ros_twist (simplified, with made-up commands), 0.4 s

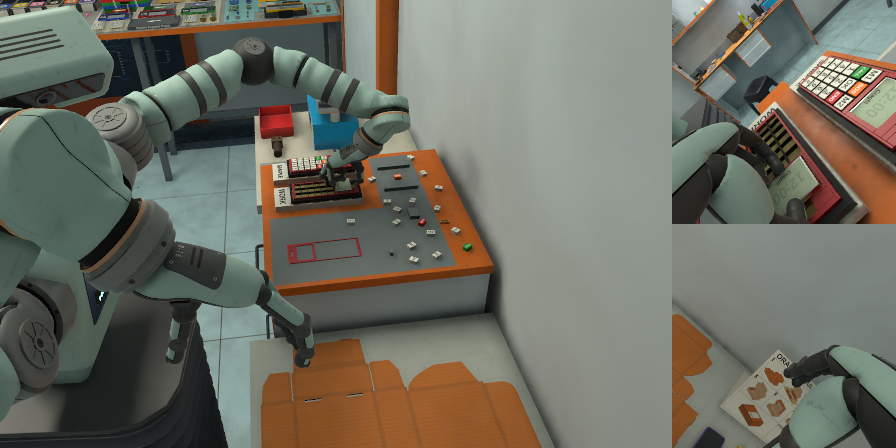R 364 -375 1307, 0 0 -100, 100 0 0, 81, tips 13 -10 103, 18 89 104, 3 90 105. L 460 399 948, -1 9 -100, 100 8 0, 17, tips 14 -18 91, 14 -59 92, 5 -37 58. Base. Camera 447 -695 1666, 0 80 -60, 100 -2 -4

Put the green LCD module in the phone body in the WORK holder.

right_twist: {linear: {x: -0.001, y: -0.001, z: 0.000}, angular: {x: 0.00, y: 0.00, z: 0.00}}
right_gripper: {position: 0.081}
right_thumb: {thumb_x: 0.000, thumb_y: 0.000, thumb_z: 0.000}
right_index: {index_x: 0.000, index_y: 0.000, index_z: 0.000}
right_middle: {middle_x: 0.000, middle_y: 0.000, middle_z: 0.000}
left_twist: {linear: {x: -0.001, y: 0.000, z: 0.003}, angular: {x: 0.00, y: 0.00, z: 0.00}}
left_gripper: {position: 0.017}
left_thumb: {thumb_x: 0.000, thumb_y: 0.006, thumb_z: 0.004}
left_index: {index_x: -0.001, index_y: -0.008, index_z: 0.003}
left_middle: {middle_x: 0.000, middle_y: 0.000, middle_z: 0.000}
cmd_vel: {linear: {x: 0.000, y: 0.000}, angular: {z: 0.000}}
